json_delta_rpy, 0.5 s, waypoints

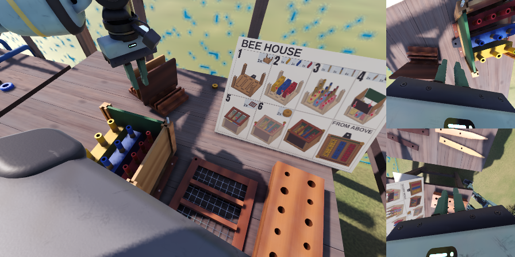R 440 -366 302, 0 0 -100, -86 -51 0, 14. L 454 343 200, 0 -1 -100, -92 38 0, 18. Base. Head 29 52. Camera 189 36 479, 55 30 -78, 48 -88 0

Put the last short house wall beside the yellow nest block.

{"right": {"position": {"x": 0.1, "y": 0.1, "z": -0.1}}, "left": {"position": {"x": 57.4, "y": 48.2, "z": -6.1}, "rotation": {"roll": 0.2, "pitch": -0.4, "yaw": -32.6}}, "base": {"forward": -0.1, "left": -0.2, "turn_left": 0.0}}
